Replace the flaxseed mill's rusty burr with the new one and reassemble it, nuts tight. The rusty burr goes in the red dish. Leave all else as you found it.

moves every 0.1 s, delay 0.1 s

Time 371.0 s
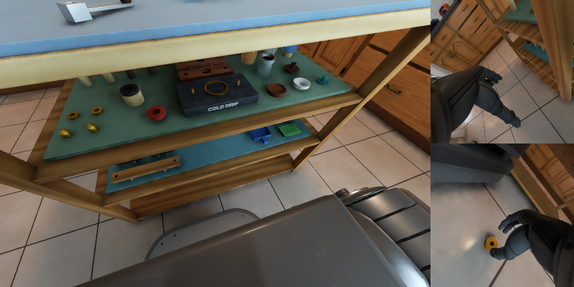C554 R594703239500600500440500580042t513512604i520566605m505567605r492534556l482533550e609597261 L362570261500600500529500404081t513510603i518411604m503411605r489410602l476412586e393532169 E483554

R500520500
R500515500
R500509500
hold
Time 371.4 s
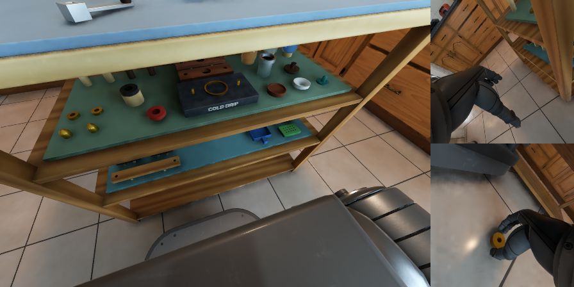C554 R594710239499600500440500580042t513512604i520566605m505567605r492534556l482533550e604603258 L362570261500600500529500404081t513510603i518411604m503411605r489410602l476412586e393532169 E483554

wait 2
R500501499t500503500i500497500m500497500
R501500499t500505500i500495500m500495500
hold
Rt500505500i500495500m500495500
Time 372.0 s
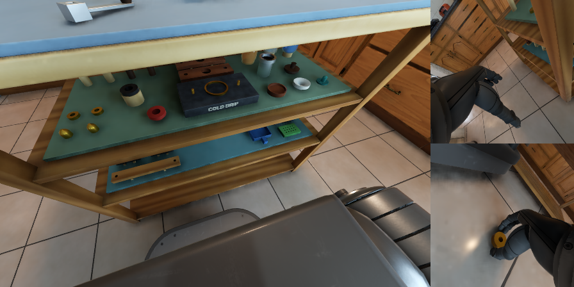C554 R595711239500600500440500580039t513513604i520565605m505565605r492534556l482533550e604603257 L362570261500600500529500404081t513510603i518411604m503411605r489410602l476412586e393532169 E483554

Rt500505500i500494500m500495500
Ri500494500m500495500
Rt500504500i500494500m500495500
Rt500499500i500494500m500499500
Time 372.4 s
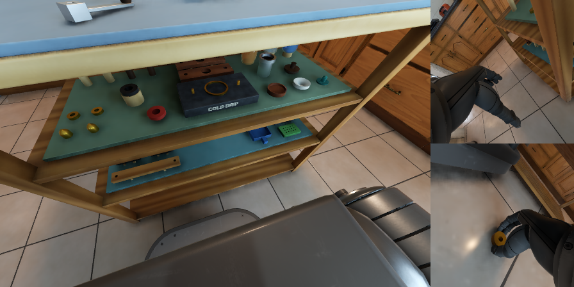C554 R595711239500600500440500580029t513518605i520559606m505559605r492534556l482533550e604603257 L362570261500600500529500404081t513510603i518411604m503411605r489410602l476412586e393532169 E483554

Ri500493500m500501500
Ri500492500
Rt500501500i499491499
R500501499t501509499i499494498m500496499r500500499
